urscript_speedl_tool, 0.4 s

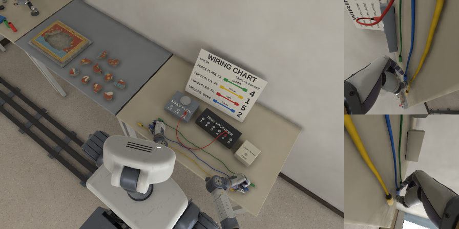R 420 1291 199, 69 57 -45, 58 -5 82, 9, tips 15 30 125, 15 64 125, 6 43 74, -10 40 66, -22 39 59. L -96 1292 559, -66 57 49, -57 5 -82, 10, tips 15 -29 124, 15 -65 125, 6 -43 74, -10 -40 66, -21 -39 60. Base. Camera 2087, 2 90 44, 100 -2 0

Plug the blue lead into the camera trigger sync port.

speedl(in_tool([0.008, 0.000, 0.006, 0.00, 0.00, 0.00]), a=5) # right
rq_move(230) # right
set_thumb([0.003, 0.000, 0.002]) # right
set_index([0.000, 0.000, 0.000]) # right
set_middle([0.000, 0.000, 0.000]) # right
set_ring([0.000, 0.000, 0.000]) # right
set_little([0.000, 0.000, 0.000]) # right
speedl(in_tool([0.010, -0.001, 0.008, 0.00, 0.00, 0.00]), a=5) # left
rq_move(228) # left
set_thumb([0.000, 0.000, 0.000]) # left
set_index([0.000, 0.000, 0.000]) # left
set_middle([0.000, 0.000, 0.000]) # left
set_ring([0.000, 0.000, 0.000]) # left
set_little([0.000, 0.000, 0.000]) # left
set_base([0.000, 0.000, 0.000])
